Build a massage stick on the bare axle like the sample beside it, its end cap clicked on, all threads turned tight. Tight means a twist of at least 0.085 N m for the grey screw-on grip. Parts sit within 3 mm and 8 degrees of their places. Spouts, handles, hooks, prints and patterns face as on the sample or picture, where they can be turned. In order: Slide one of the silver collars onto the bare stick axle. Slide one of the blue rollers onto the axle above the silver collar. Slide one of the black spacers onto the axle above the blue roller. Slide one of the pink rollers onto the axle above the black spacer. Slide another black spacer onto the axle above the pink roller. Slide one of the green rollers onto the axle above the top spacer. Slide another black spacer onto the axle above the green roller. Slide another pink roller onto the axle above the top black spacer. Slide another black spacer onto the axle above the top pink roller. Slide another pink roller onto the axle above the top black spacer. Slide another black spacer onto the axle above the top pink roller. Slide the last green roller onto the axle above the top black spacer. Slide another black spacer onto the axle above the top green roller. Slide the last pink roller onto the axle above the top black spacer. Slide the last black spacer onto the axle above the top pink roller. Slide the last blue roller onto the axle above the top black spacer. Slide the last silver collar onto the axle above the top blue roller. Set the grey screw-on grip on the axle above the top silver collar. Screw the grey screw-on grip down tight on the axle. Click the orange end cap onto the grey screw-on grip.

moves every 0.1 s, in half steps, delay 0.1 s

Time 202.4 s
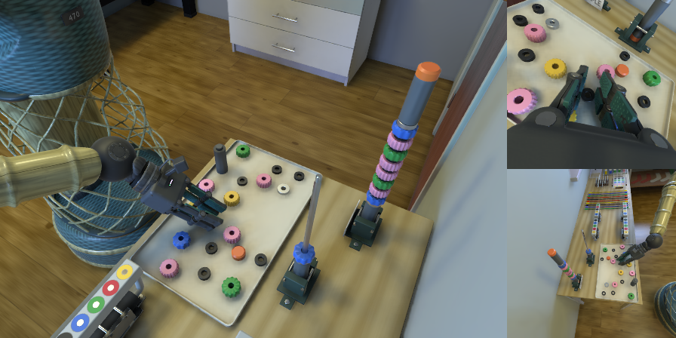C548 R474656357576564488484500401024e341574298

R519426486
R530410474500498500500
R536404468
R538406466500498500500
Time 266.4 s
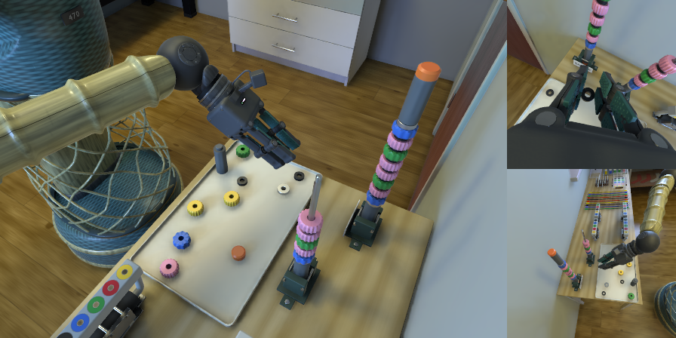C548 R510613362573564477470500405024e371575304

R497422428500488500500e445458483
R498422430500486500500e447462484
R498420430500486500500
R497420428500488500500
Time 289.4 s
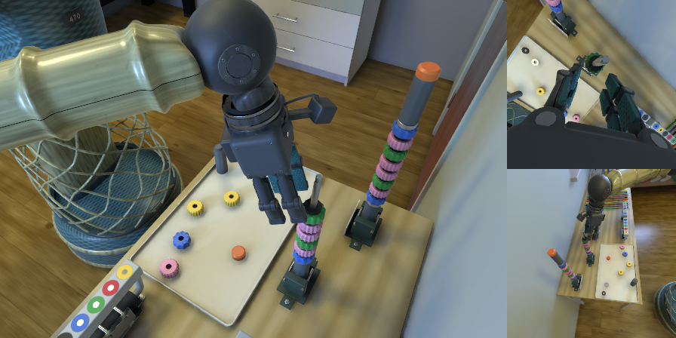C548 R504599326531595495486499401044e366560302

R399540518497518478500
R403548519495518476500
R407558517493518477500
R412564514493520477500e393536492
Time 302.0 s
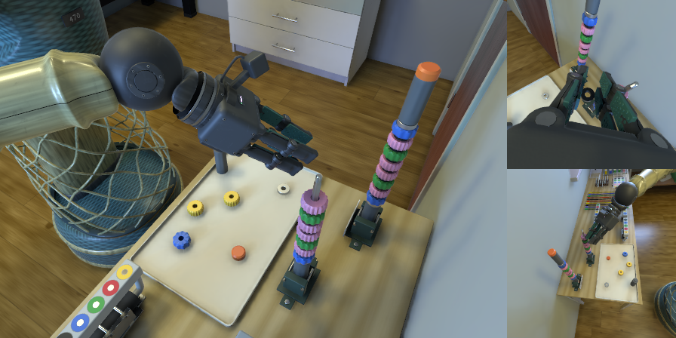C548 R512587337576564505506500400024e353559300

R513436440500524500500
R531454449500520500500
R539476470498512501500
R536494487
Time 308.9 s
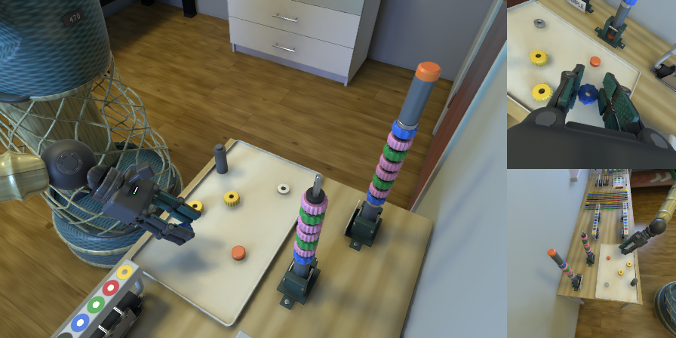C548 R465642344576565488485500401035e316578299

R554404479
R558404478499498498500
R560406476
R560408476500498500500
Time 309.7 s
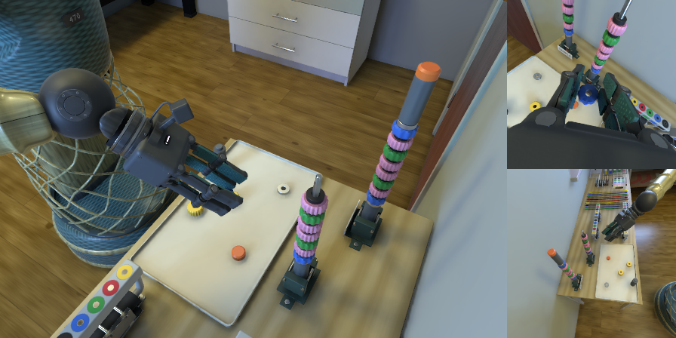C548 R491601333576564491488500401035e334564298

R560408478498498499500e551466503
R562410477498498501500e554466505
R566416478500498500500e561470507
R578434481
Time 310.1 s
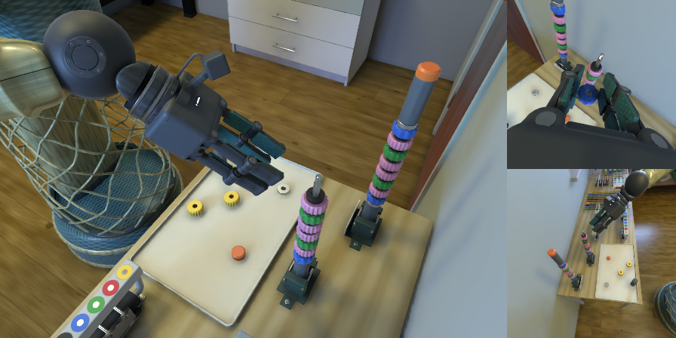C548 R505581328576565492490500401035e346557299

R583456483499498498500
R570480489
R546496494
R522502497
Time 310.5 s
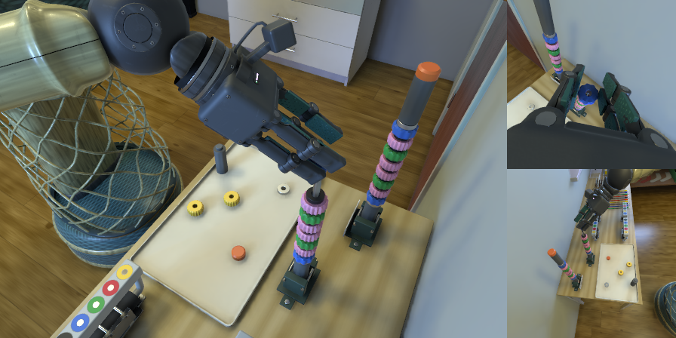C548 R519576325576564493491500400035e359554301

hold
hold
hold
R499508502
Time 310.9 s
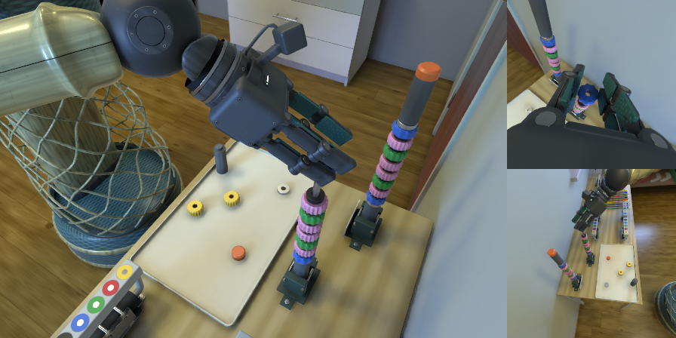C548 R520576325577564493491500400035e360554302

R499518502
R498528501500494500500
R498532501501486502500
R498530501501476502500e493528496
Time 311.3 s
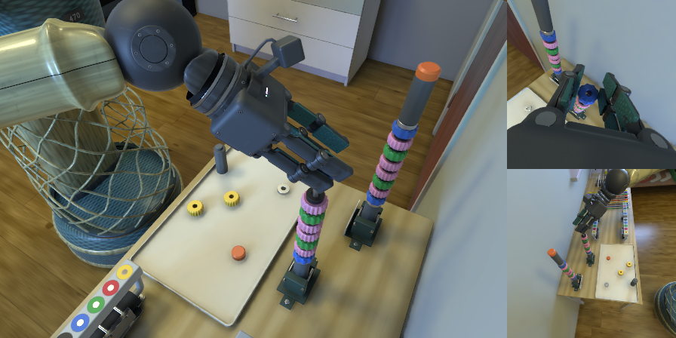C548 R520582325577564497496500400035e359556301

R501526502500468500500e493530496
R501528502500472500500
R501522502500480500512
R501514502
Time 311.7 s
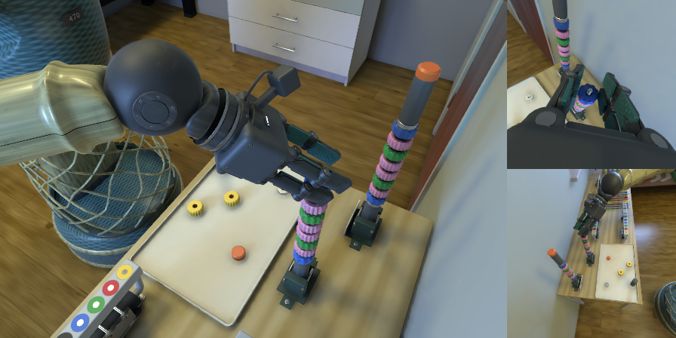C548 R520587325575564512516500401040e358561300

hold
hold
hold
hold
R477498499
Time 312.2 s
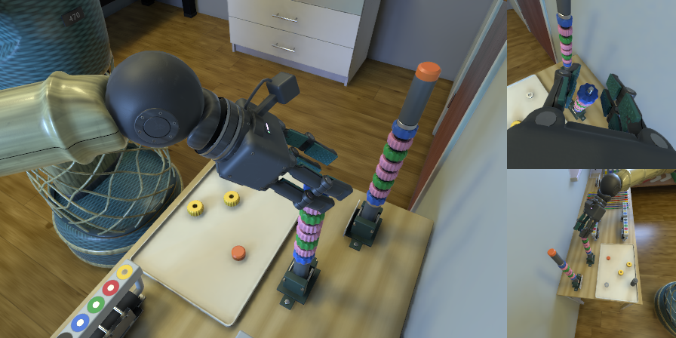C548 R520588325575564513516500401047e358561300

R451498496500500500496
R430506504
R427522520500502500500
R442542544500504500500
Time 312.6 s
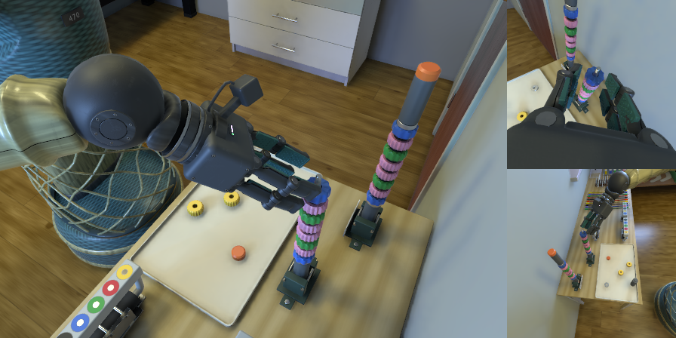C548 R507590326576564512515500401043e345562299

R464556567500504500500
R484564578500506500500e502522499
R494568579501506502500e519528501
R501570579501506502500
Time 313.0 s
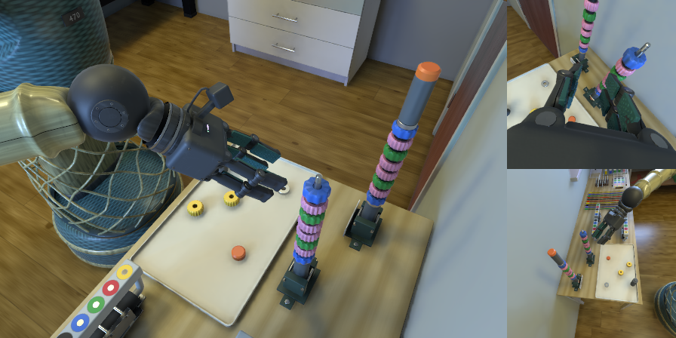C548 R502604342576564509511500401043e344566298

R506572575500506500500
R512572574500506500500
R517576570500506500500
R522576566500506500500e558546512
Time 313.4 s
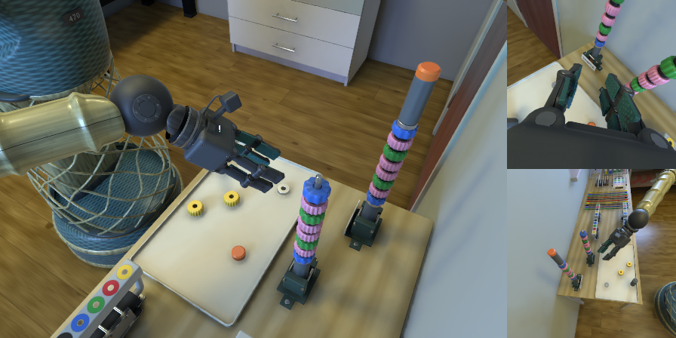C548 R504620358576564505506500400043e353573300

R523576564500508500500e561554515
R527578563500508500500e562560519
R529578560500506500500
R529576556500504500500
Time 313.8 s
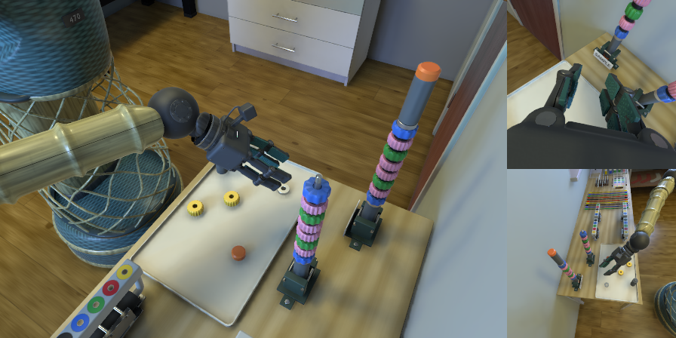C548 R510637371576564501501500400043e367585304

R528570550500504500500
R520550540500504500500
R514532525
R506514513
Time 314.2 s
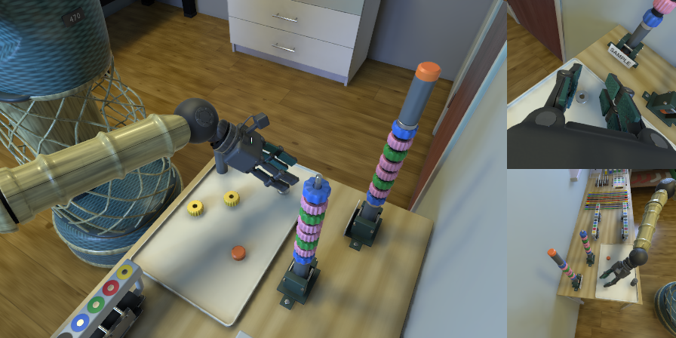C548 R514649380576565499498500400043e376593308

hold
R500500500
hold
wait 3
R499498498
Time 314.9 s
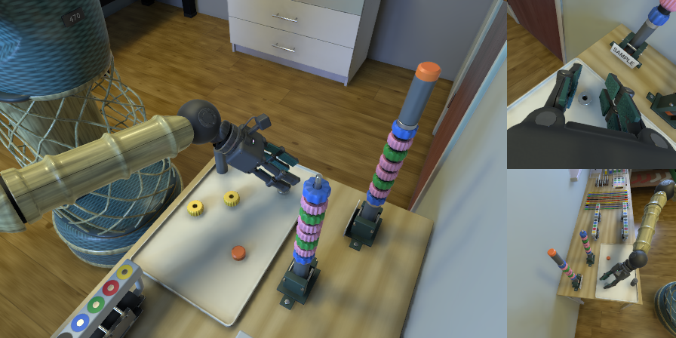C548 R515650380576565499498500400043e377594308

hold
hold
hold
R501520504
R501540504
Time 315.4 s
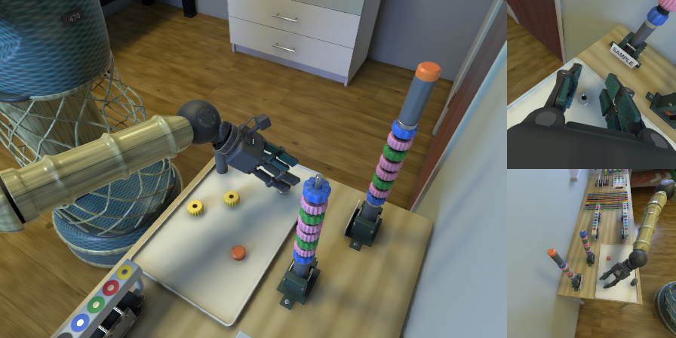C548 R515650380576564499498500400043e377594308

R501542502e500532508
R501532502e497526505
R501518502
hold
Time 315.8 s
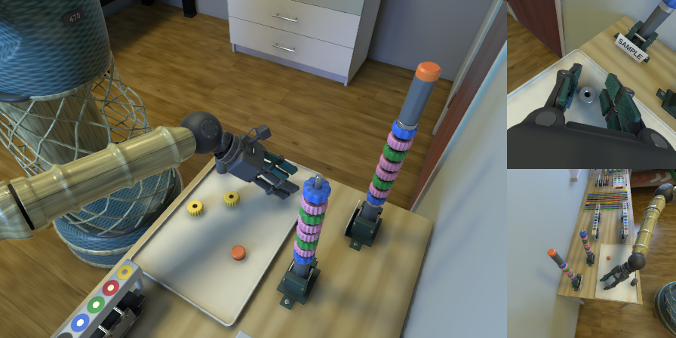C548 R515658380576565499498500400043e377599309

hold
R498500501500500500478
hold
hold
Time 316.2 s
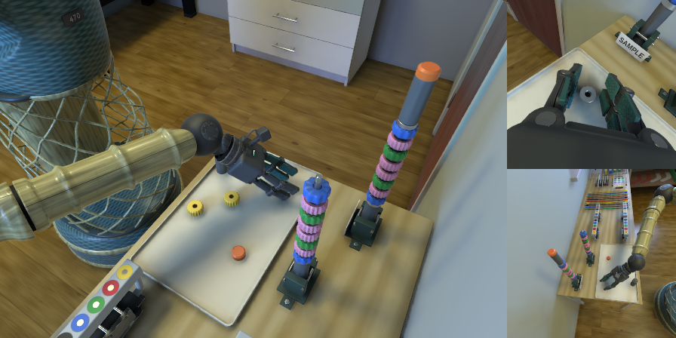C548 R515658380576564499498500400039e377599309

R501498502
hold
hold
R500496500500500500492
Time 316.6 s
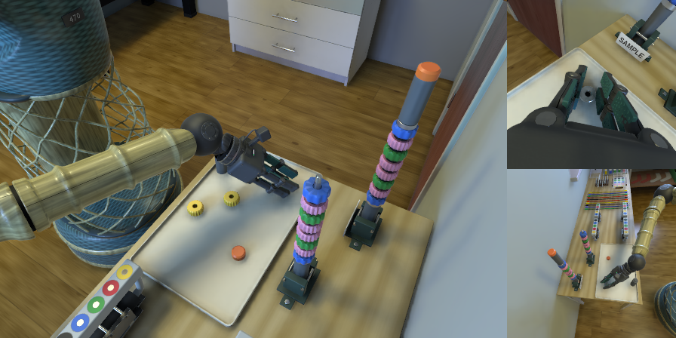C548 R515658381576565499498500400027e377599309

R499474496
R498446488
R496420472500502500500
R491408455
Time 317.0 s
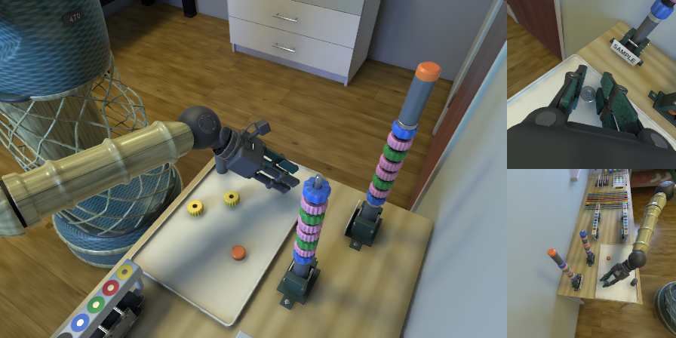C548 R514648377577564498498500400027e375592307

R488404445500502500500e462440478
R488406439e459448481
R489408436500502500500e457446482
R489408436500502500500e457444484
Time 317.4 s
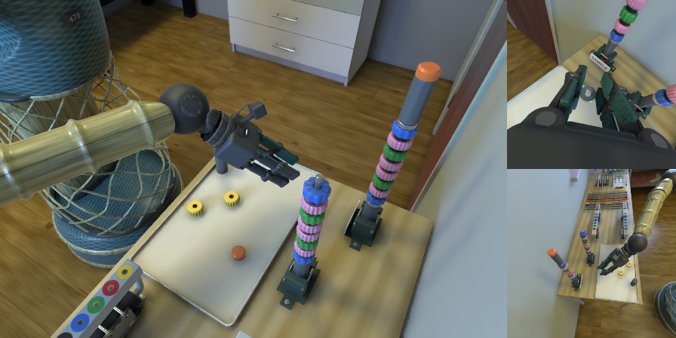C548 R512627364577564497496500400027e366580303

R487408437500504500500e459452487
R487408435e462454491
R489408434498502501500e462454491
R487412435498502501500
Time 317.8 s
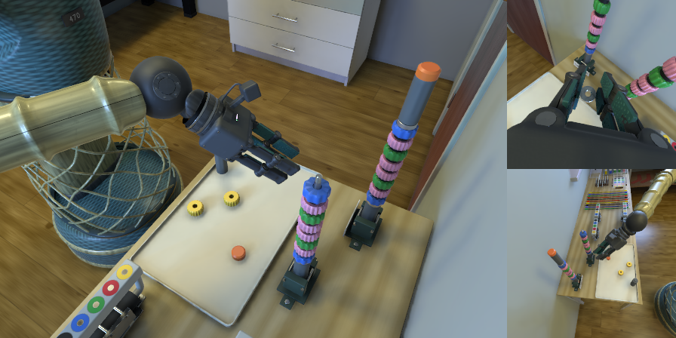C548 R509607350576564496494500400027e356569300

R487408437500504500500
R489410436
R495408435500502500500e481470499
R506414436500502500500e492478500
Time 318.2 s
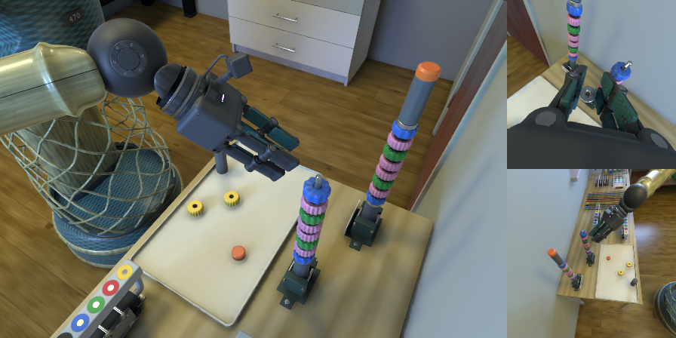C548 R507587335576564494492500400027e350561299

R534434446
R558454457498502501500
R560480476
R545496491
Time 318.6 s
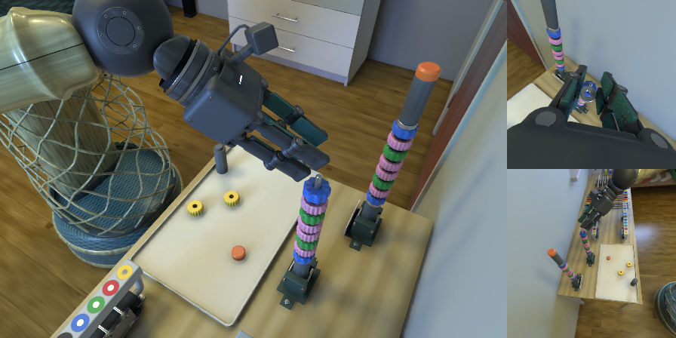C548 R516576326576565494492500400027e357557301

R524502497499502498500
hold
hold
hold
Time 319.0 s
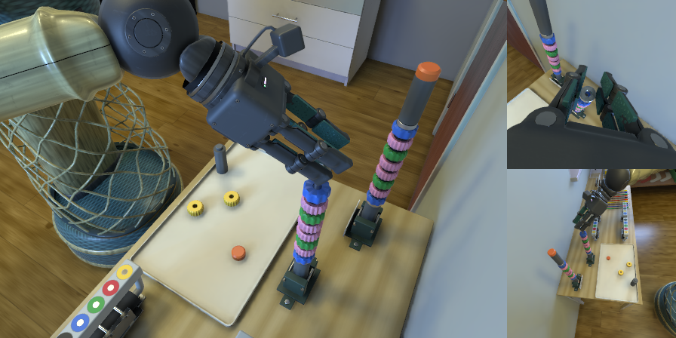C548 R519577325576564493491500400027e360557301

hold
hold
hold
R501500502
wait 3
R501506502
R502514501
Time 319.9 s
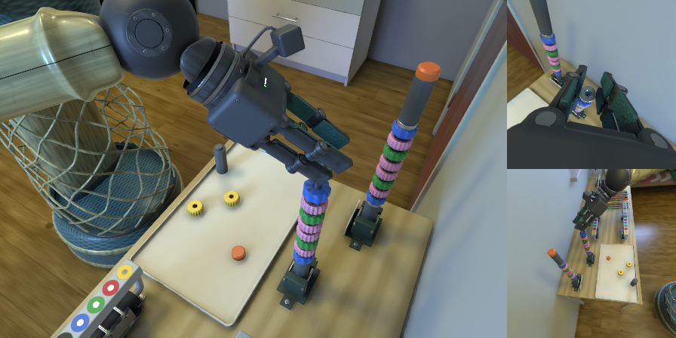C548 R520577325576564493491500400027e360557301

R502522501
R500526500
R498526501
R501522502500500500517
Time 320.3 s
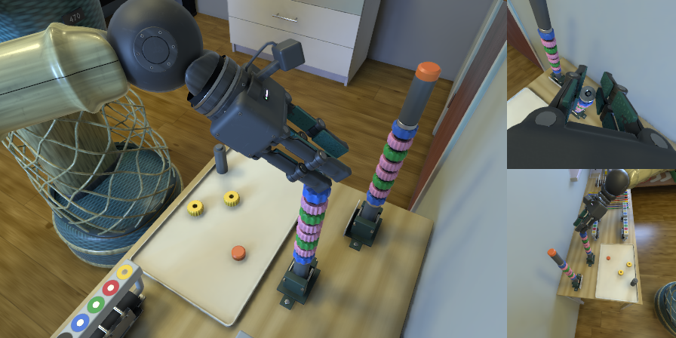C548 R520582325576564493491500400027e360559301

R501514502
hold
hold
hold
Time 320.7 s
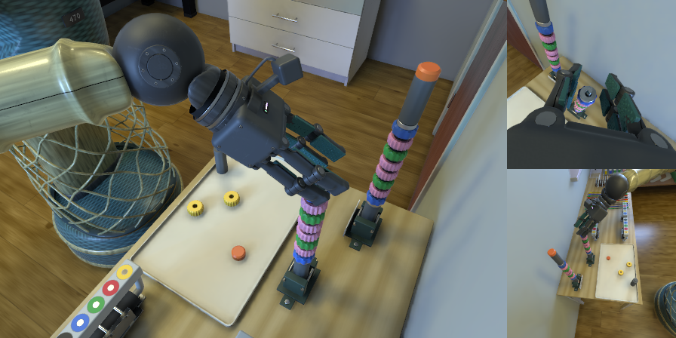C548 R520585325576564493491500400044e360559301

hold
R474498504e475506495
R444498508501496502507e449506490
R423508523500482508500e438506489
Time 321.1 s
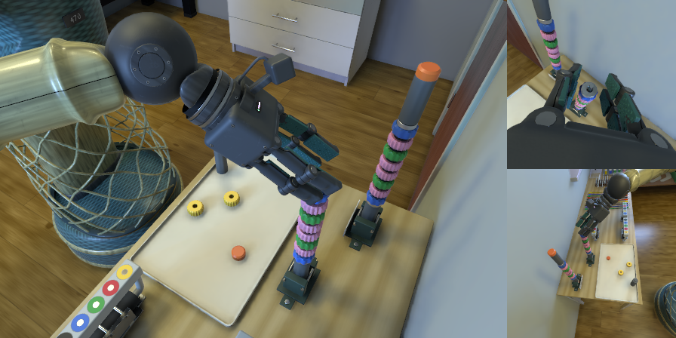C548 R514585326576565494492500400045e354560300

R420522541499464517500e443504492
R434542559499450523500e467508495
R451554573496444528500
R463560580492440530500
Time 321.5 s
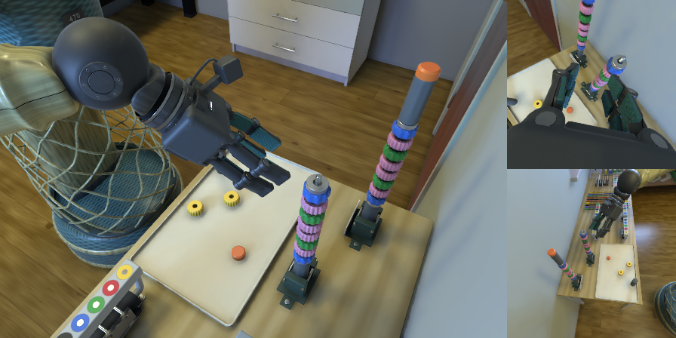C548 R499593337563576515525499403051e347561299

R470562582490438528500
R472558581487438527500
R472558581483436526500e566508511
R472560581480436525500
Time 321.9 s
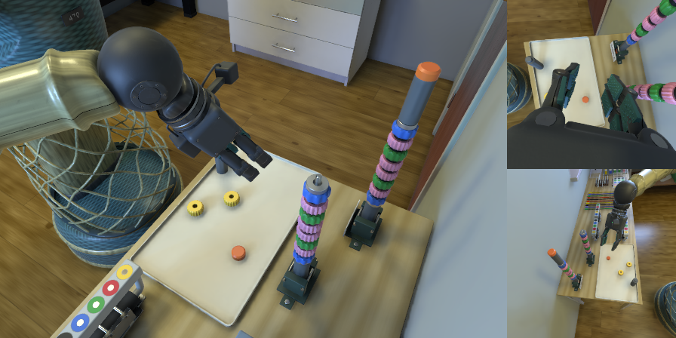C548 R492606354536588530566499425051e357563300

R473560583478438523500
R473558585475438520500
R472560588473438514500
R468562589472440511500e572502524
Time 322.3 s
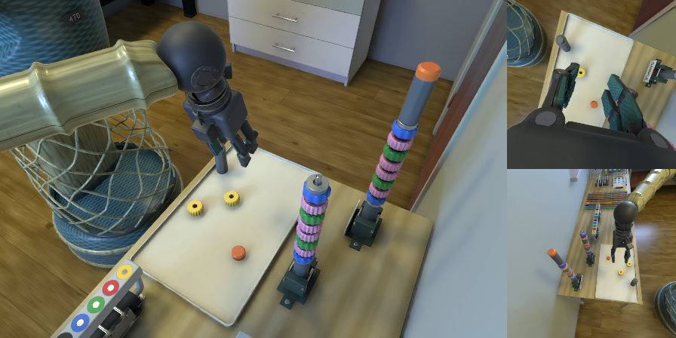C548 R486619373510597523593499463051e373562304

R466562588471440509500e570506525
R467560585475444506500
R470558580476452503500
R475544562482464501500
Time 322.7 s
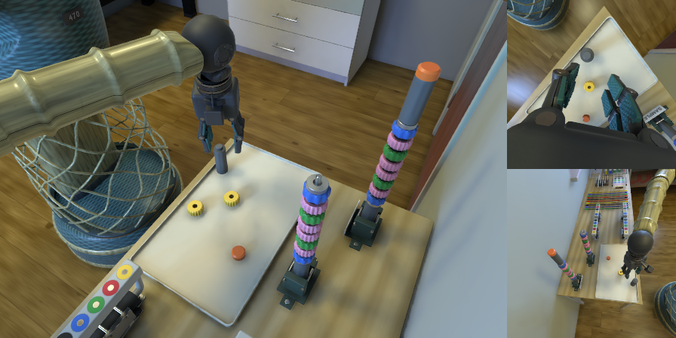C548 R479633391500600505600500504051e388563310

R483526541489476499500
R491512519496488499500
hold
hold
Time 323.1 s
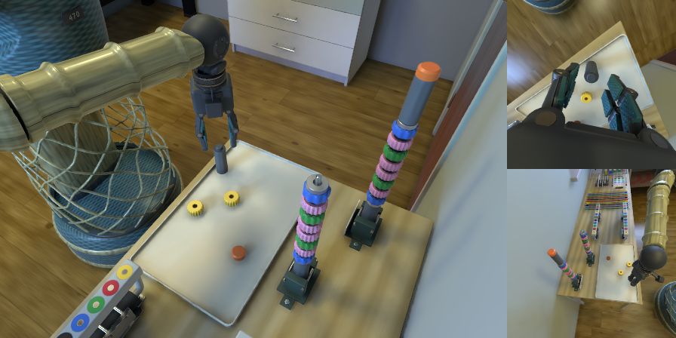C548 R476636396500600500599500516051e392563312

hold
hold
R499530502
R499560502
R498564501e504538501
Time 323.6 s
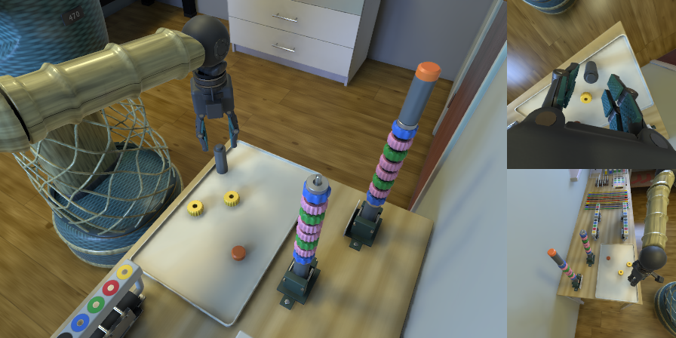C548 R476641397500600500599500516051e393566312

R500550500e500534500
R498528501
hold
hold
